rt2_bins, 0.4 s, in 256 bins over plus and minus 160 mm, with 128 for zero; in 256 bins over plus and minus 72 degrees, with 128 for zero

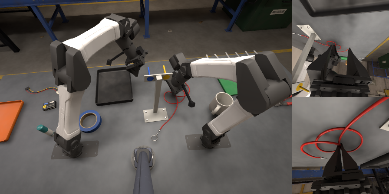R 320 -189 13, 30 18 -94, -53 85 0, 6. L 402 10 123, -16 -50 -85, 97 -25 -4, 50. Camera -90 -4 632, 55 -3 -84, -6 -100 0

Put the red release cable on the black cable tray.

0 138 133 138 126 129 133 255 128 128 128 128 128 128 86
